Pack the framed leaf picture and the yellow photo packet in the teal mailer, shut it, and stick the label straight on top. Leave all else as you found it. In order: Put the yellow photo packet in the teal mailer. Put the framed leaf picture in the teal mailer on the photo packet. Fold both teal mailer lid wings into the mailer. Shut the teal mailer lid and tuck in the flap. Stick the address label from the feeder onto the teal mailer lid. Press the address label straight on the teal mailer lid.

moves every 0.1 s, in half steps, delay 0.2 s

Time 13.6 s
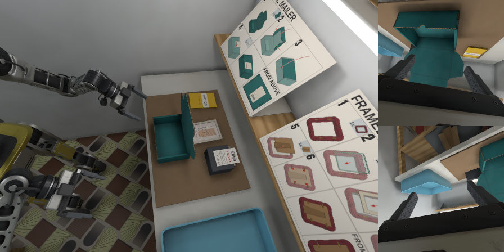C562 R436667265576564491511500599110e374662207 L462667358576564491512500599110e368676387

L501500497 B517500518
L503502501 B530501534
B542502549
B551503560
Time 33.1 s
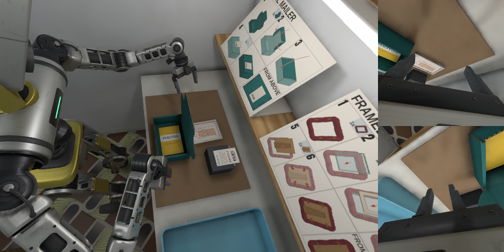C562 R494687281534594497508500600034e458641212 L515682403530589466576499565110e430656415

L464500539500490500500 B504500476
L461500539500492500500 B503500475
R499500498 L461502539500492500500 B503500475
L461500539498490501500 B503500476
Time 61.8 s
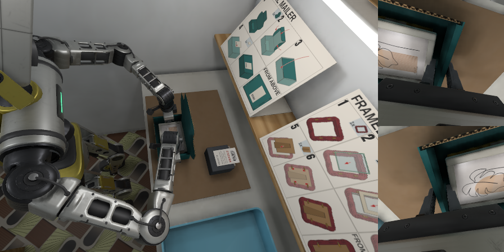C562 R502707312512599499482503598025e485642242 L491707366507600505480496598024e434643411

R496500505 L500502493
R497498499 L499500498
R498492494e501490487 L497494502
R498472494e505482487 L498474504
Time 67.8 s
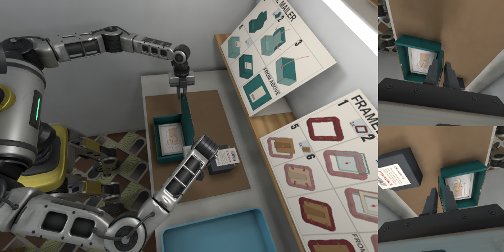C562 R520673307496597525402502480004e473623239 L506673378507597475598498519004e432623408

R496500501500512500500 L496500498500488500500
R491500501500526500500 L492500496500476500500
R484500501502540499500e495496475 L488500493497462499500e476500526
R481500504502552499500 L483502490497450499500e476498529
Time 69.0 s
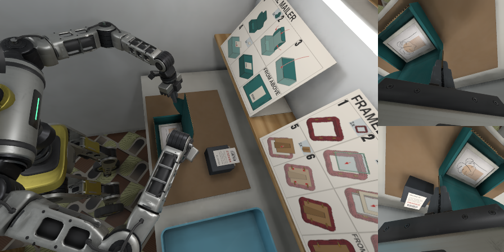C562 R510673310520596519428501569002e471624233 L498673372526596489543498590002e424624417

R486502522503560498500 L496502476498440497500e514498488
R486504522505558497500e507502529 L496504476497442495500e513502487
R482506520506556491500 L493506478498444489500
R477512516508550483500 L487512477499448481500
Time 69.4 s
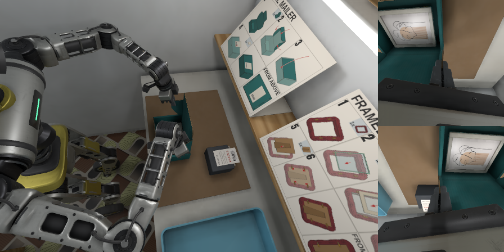C562 R507674313528595511460501592002e472625237 L497674368530595500504499600002e425624415

R468522507512534468500 L476522482502466464500
R463532499513516452500 L466532489508484451500
R462540494512504446500 L462538494511496444500
R466542492511500444500 L465542495512500446500
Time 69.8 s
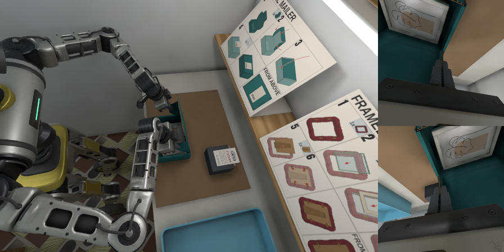C562 R502677315549587507490498599002e473628240 L493677364549587512474502596002e425628415

R470544491507498447500e483548500 L471542496513502448500
R474542491507496449500e483546507 L474542498513504452500
R481534494505496461500 L482532498510504462500
R488524496502498472500 L487524499508502473500e484528494
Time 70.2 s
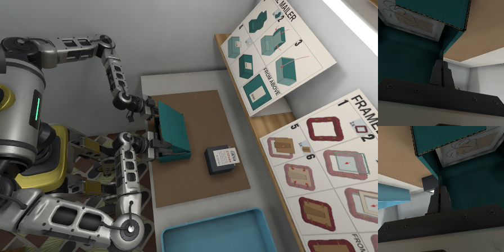C562 R495685314580558513487495599002e469639238 L486686363580558517476505597002e415640418

R493514497502498484500 L494512499504502485500
L497504499
hold
hold
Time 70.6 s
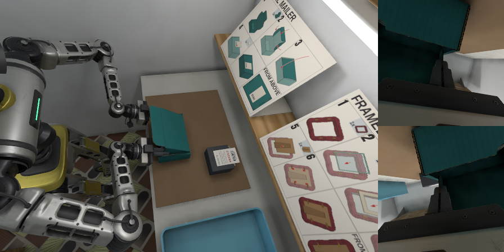C562 R493690313589542516484496599002e466645239 L483690363589542518478504598002e411646418

hold
hold
L501496497
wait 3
R498500501500500500516
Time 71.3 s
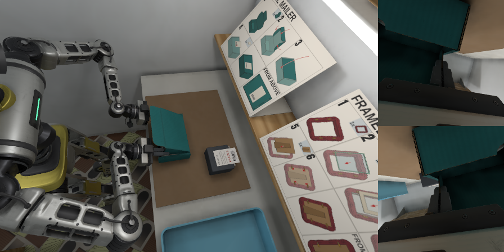C562 R493690313589543516484496599002e466645239 L484690362589542518478504598002e411647417

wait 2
R502500499
R499498498
R482490495499500498500
R463480491497498499500
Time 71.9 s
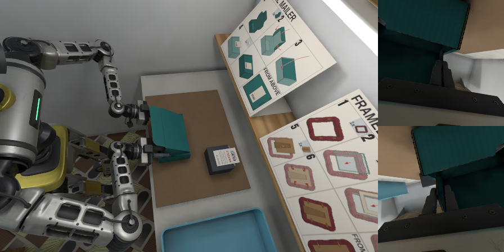C562 R493690313589543516484496599018e466645239 L484690362589543518478504598002e411646417

R448476487497498499500 L500500500
R447476486498498501503e500500500
R468482488503498512500
R494488487510500525504
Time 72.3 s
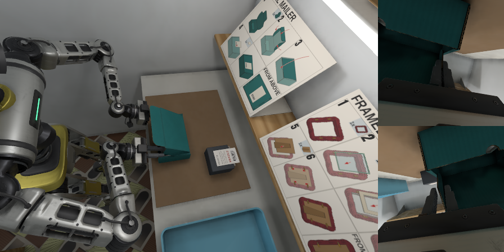C562 R485686312589543516483497599018e465646239 L484690362589543518478504598002e411646417

R508492483517502539500
R508490480521500549504
R506488477524500554500
R504488478526500555503e480442417
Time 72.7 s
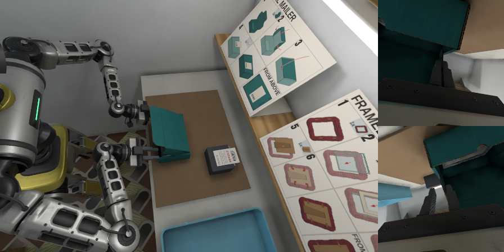C562 R482683309580556520484488598024e465642231 L484690362589543518478504598002e411646417

R504486478525500558500
R503484479525500558504
R501482480527500557500
R500482483528500556503
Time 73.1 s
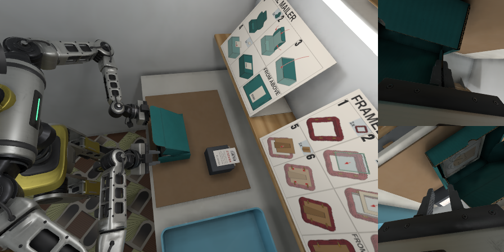C562 R483681304552579533495465593031e460630214 L484690362589543518478504598002e411647418

R500482490533500552500
R499482498540498548504
R498486504546498543500
R498488511549498539503
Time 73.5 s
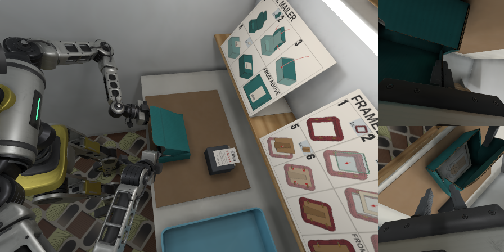C562 R483676300518584552513446583038e452623203 L484690362589543518478504598002e411646418

R499486513549498537500
R499486513551498536503
R498484511551500536500
R498482511551500536503
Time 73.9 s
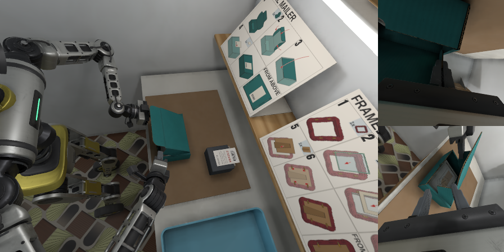C562 R483673302495562579531426560045e447626199 L484690362589543518478504598002e411646418

R502480511552498534500
R502482513551498533500e482580527
R496486529541500528500e481586537
R491492547526500521497e488574542
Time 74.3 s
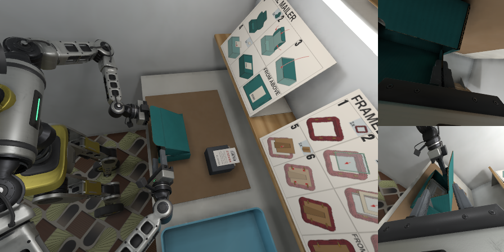C562 R484670304484524596552420529051e445637201 L484690362589543518478504598002e411646418

R489494556513500508500e497554541
R490498553504500502483e500536532
R491498533e499522520
R496500512500500500470e497514509
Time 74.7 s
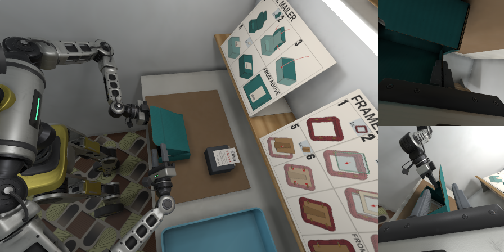C562 R483668313482500598563423512048e442652209 L484690362589543518478504598002e411646417

Re495510503
hold
hold
L500498500500500500514
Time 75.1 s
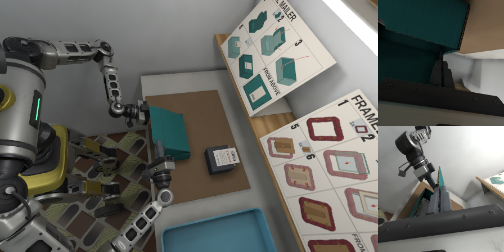C562 R482667317482499598563423511002e442656212 L484690362589543518478504598002e411647417

hold
hold
hold
L496498501
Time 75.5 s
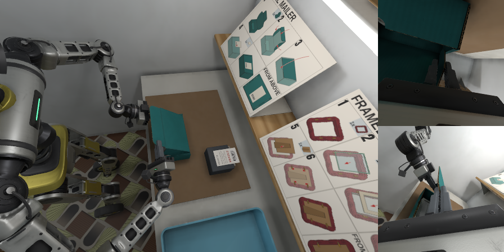C562 R482667317482499598563423511002e442656212 L484690362589543518478504598016e411646417

L481490496
L462482494503502501500
L448476492504504499497
L446472496e483494511
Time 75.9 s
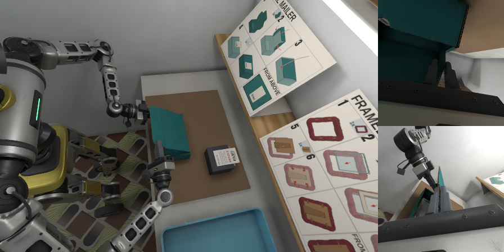C562 R482667317482499598563423511002e442656212 L481688362589543518479504598016e410647418

L465470516495492496500e482488517
L491464540488484493500e479482522
L519446550486482493500e486472522
R499502498499500498500 L545428544488486493500e501462519
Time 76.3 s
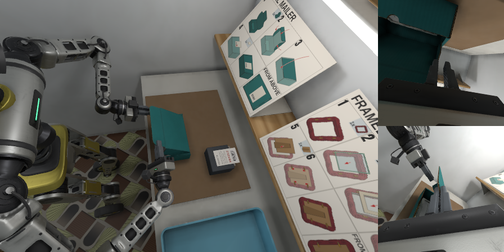C562 R482667317482499598563423511002e442656213 L472682364589541519477506597013e406645421

R497504499502500489500e489514505 L566418523496494498500e524458508
R496508498505500475500e481526511 L578418500504504502505e541454496
R494514499507500461500 L568434483513518508500
R493520497509500450500 L547456473522530514506
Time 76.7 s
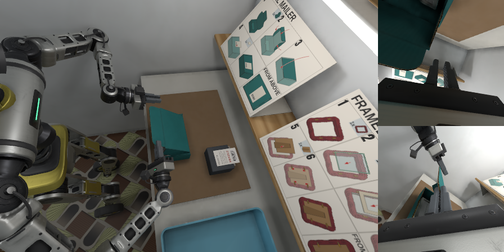C562 R481668317482499598556418510002e439659214 L485664370589540523471511595018e409635424

R493522497511500444500 L516482467528538517500
R494522499511500442500 L495504465532544519506
R496522501512500439500 L484516465532546519500
R498522501512500439500 L481518465531544520506e503464505
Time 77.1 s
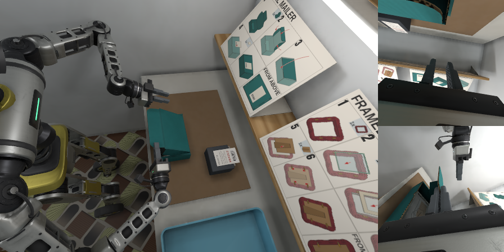C562 R479672316481500598525403504002e436662215 L490658364588547510493492599031e413628424

R500522500513500441500 L481518465532544522500
R501522502513502441500 L482516464533544521506
R503520501512502439500e492514513 L481518465532544519500
R506518501511502442500 L479518466531544520506
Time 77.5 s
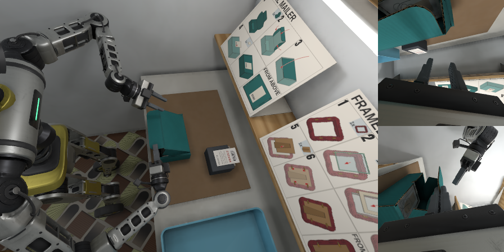C562 R479677316481499598481402496002e433667219 L486662357581559494528470591043e413621426

R508518502511500442500 L479516469532544522500
R508516502513500441500 L480516467533544521506
R508516502511500442500 L479516466533544521500e534460475
R509514503510502447500 L477518467532544522507e534458472
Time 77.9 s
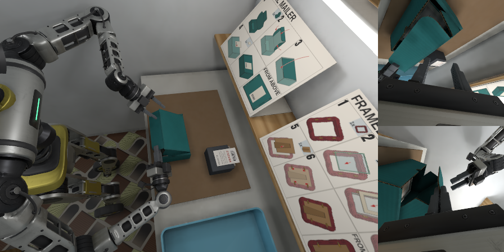C562 R480681317481500598441420488002e431670222 L482666350567572486561457567055e417614424

R508510502508502458500 L479516469531544520500e535460466
R506506501507500471500 L484516462530542519507
R500502500502500492500 L504522442522532514500
R497498499497500514500 L524528425513518508500
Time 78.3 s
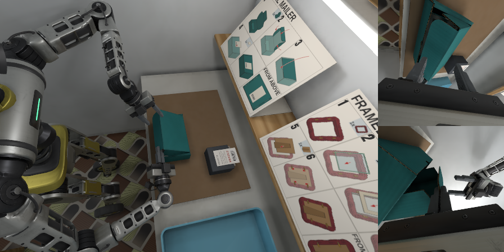C562 R482683317481500598418445484002e431673226 L477669342551585485584455531069e425605417

R493492500493500532500 L528532442
R492490498491500540500 L524528471
R489490498490500543500 L514518493500500500500
R489492498491500540500e505488479
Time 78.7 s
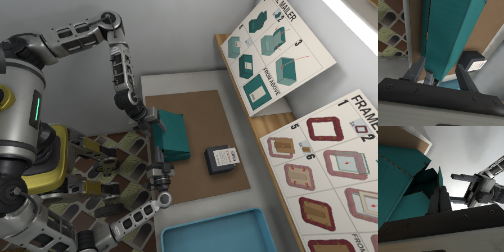C562 R481682317482500598426434486002e430673226 L481676329544589487589458517068e436605403

R492494498493500532500
R494496499496498522500
R497498499498498511500
hold
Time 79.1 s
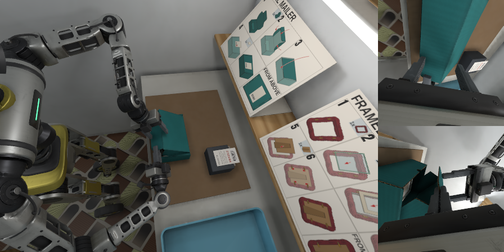C562 R479680316482499598448415490002e430670222 L482677329544589487589458517068e437607402

hold
R500500500497498499514
hold
R500500500500500500500
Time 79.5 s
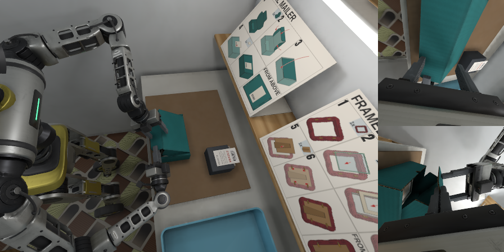C562 R479680316482499598450414490004e430670222 L482677329544589487589458517068e437607402

hold
R502500496
R506498474
R515500451498500497500
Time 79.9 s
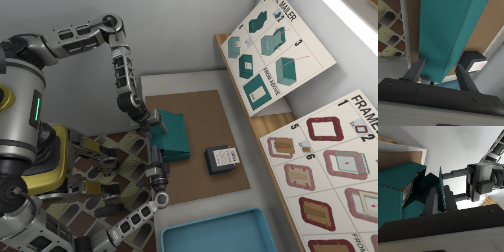C562 R479681316482500598450414490016e431670221 L482677329544589487589458517068e437607402

R538506450492494484500
R561512461484486470494
R577516479477482460500 L501502502500500500503
R582518493473480453493
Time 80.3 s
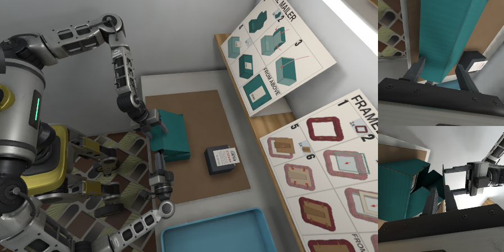C562 R485681307479506598443418493016e432668219 L482677329544589487589458517068e437607402

R585518500472478451500
R585518500472478451495
R579520506472478451500
R572522514472478451500
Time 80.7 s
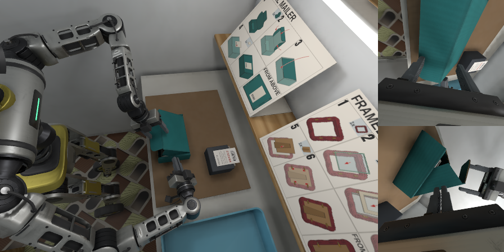C562 R503685305471534590419441496000e450660228 L482677329544589487589458517071e437607402

R560526527472478451500
R546530539472478451500
R537532547472478451500
R532530551474480455500
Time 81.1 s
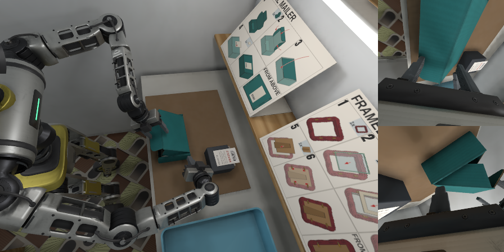C562 R518691310475565572404476488000e465648244 L482677329544589487589458517071e437607402

R516530552482486466500
R499530552488492479500e501500526
R488528542493496490500
R485520532 L503502501
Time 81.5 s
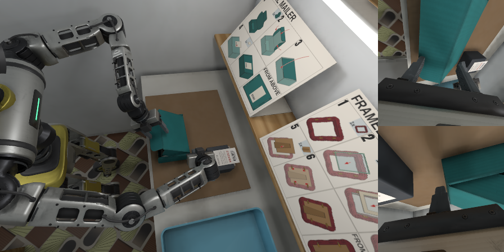C562 R522697320485579560402497479000e468646252 L482677329544589487589458517071e437607402

R488512518 L514514503500502500500
L527526504
L532532505
L531534506500502500500e508516490
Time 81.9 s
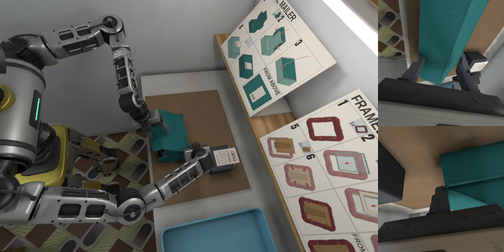C562 R520701326486580558403499478000e467647255 L484679329544589487590458516072e437608402

L521538503498502504500e507516488
L510540500498500508500
L502540499498500511500
L500536500498500511500
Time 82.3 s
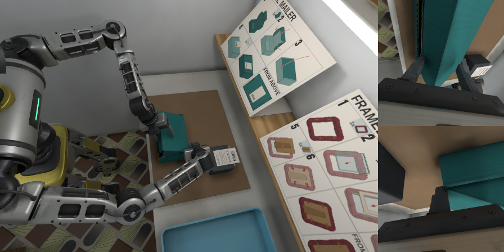C562 R520701325486580558402499478000e467647255 L489686330541590486591461516072e438611400

L500522500
L500508500501500502497
L500504500500500500496
L500504500498500501490
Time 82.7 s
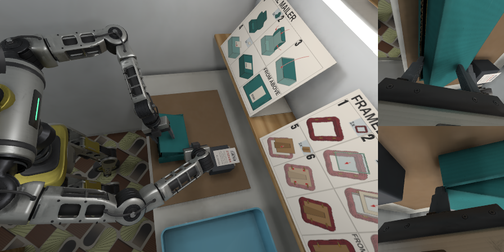C562 R520701325486580558402499478000e467647255 L488692330535592485593467516072e439615398

hold
L497504499499500503509
hold
hold
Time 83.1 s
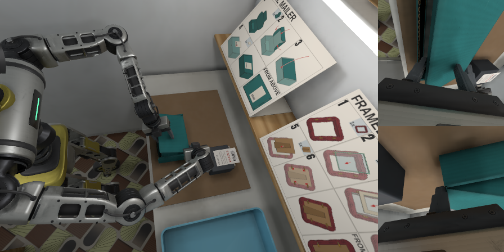C562 R520701325486580558402499478000e467647255 L489692330536592485593467516062e439615399

L500502500500500500497
hold
L499502498
L499502498499500503500
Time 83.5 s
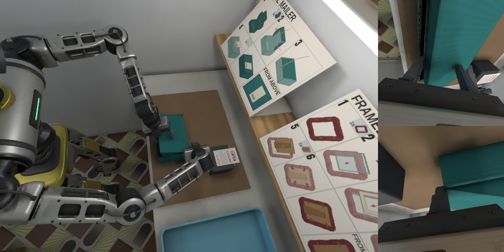C562 R520701325486580558402499478000e467647255 L489692330535592485593467516069e439615398

L498500501497498517500
L496498501494498531503
L486500500495498535500
L476504497494500533520
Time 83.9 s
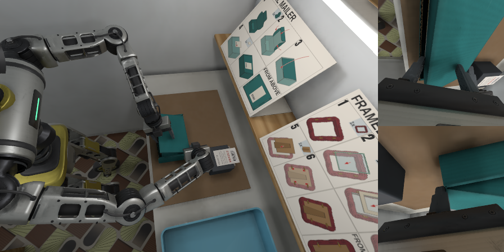C562 R520701325486580558402499478000e467647255 L489692330528595484595474517069e439615398

L473514496495500525500
L483520497496500515503
L486528497
L492528498
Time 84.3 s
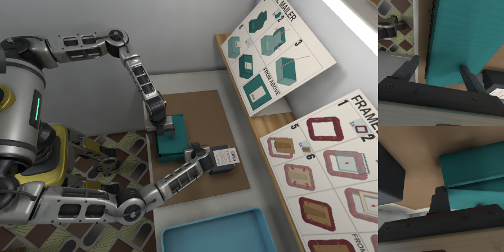C562 R520701325486580558402499478000e467647255 L485693330510598481598494518096e440617397

L493524497e503506493
L494518499
L496510498
hold
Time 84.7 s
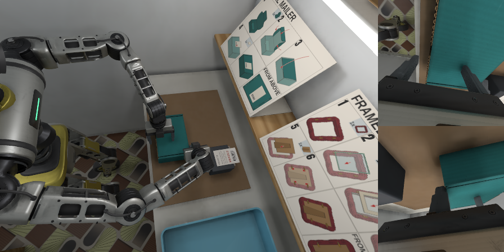C562 R520701325486580558402499478000e467647255 L484697330508598480598495518096e440619396

hold
R505478494 L496484505
R508454487499500498500 L495460513499500503488
R498436475494502492500 L498440533499500498500
R482432464489502488500 L500436553499500496463
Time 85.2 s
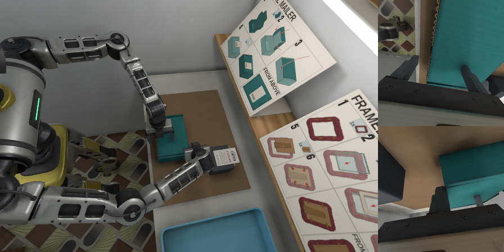C562 R520699325486580558402499478000e467647255 L484697330508598480598496518096e440619396

R465440452483504482500 L503450573499500491500
R450450444480506477500 L507464582498500489475e455478562
R439456442477506477500e490492446 L508470594498502487500e448480562
R438456441476506475500e484474424 L508470601498502487478e439484563
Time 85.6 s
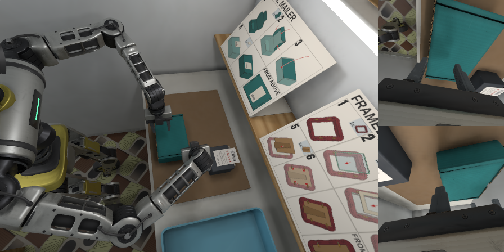C562 R517685317495586551402507480000e467644240 L484684341512597480598492518059e434612407

R448462448480506477500e488470433 L509470603498500487500e436490558
R460470459484504484500e490478456 L509468595498500487489e437494550
R475482478492502491500 L508474579499500488500e447492539
R490494492 L504484560499500491500
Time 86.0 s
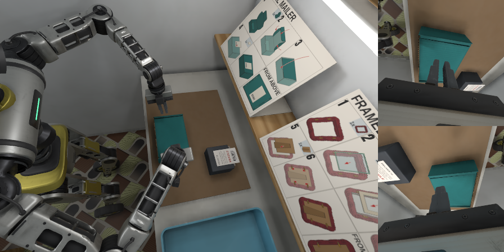C562 R504676305514592536404521483000e462640224 L486678362521595478597483518011e422609420

L502490535
L502496513501500497500
hold
hold
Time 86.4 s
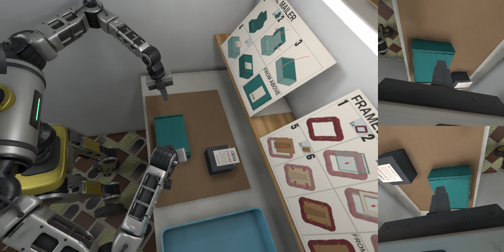C562 R501673302518593532405524483000e461638221 L488673376528593477596476518000e413608427

hold
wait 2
L500502500
hold
hold
